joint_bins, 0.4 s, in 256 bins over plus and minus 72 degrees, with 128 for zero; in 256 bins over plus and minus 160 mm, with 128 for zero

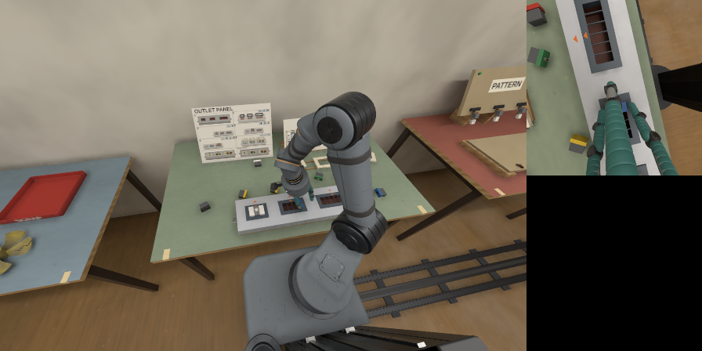R joints 53 -84 24 135 -41 42 107, 380 -89 78, -1 -35 -94, -87 -46 18, 60. Torso joints 754. Base. Camera 15 156 762, 62 -11 -78, -17 -99 0

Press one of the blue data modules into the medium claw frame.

127 129 125 128 129 131 124 52 128 128 128 128
